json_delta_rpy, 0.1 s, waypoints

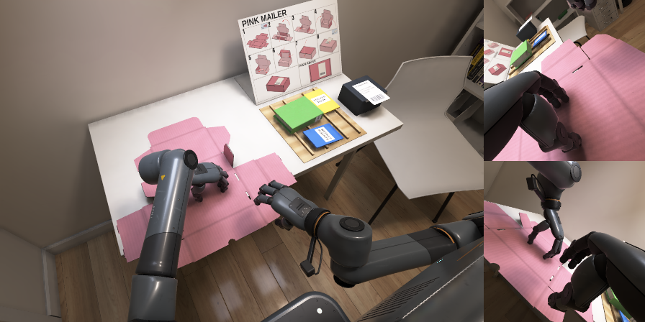R 395 23 874, 43 10 -90, 87 22 44, 55, tips 17 11 124, 27 82 125, 6 83 125, -16 83 121. L 558 119 799, 1 -1 -100, -6 100 -1, 57, tips 17 -9 123, 27 -81 125, 6 -82 125, -16 -83 121. Base. Camera 167 225 1501, 52 -28 -81, -48 -88 0

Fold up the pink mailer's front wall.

{"right": {"position": {"x": -31.8, "y": 53.3, "z": -37.5}, "rotation": {"roll": -1.9, "pitch": -10.5, "yaw": 7.8}, "grip": 0.56, "thumb": {"thumb_x": 0.3, "thumb_y": 0.4, "thumb_z": 0.1}, "index": {"index_x": -0.1, "index_y": 0.2, "index_z": 0.0}, "middle": {"middle_x": 0.0, "middle_y": 0.8, "middle_z": 0.0}, "ring": {"ring_x": -0.3, "ring_y": -0.2, "ring_z": 0.0}}, "left": {"position": {"x": -1.5, "y": 2.6, "z": -15.1}, "rotation": {"roll": -0.8, "pitch": 0.4, "yaw": 0.0}, "grip": 0.57, "thumb": {"thumb_x": -0.9, "thumb_y": -2.2, "thumb_z": 0.7}, "index": {"index_x": 0.1, "index_y": 0.0, "index_z": -0.6}, "middle": {"middle_x": 0.0, "middle_y": 1.0, "middle_z": 0.3}, "ring": {"ring_x": -0.3, "ring_y": 0.2, "ring_z": 0.0}}}
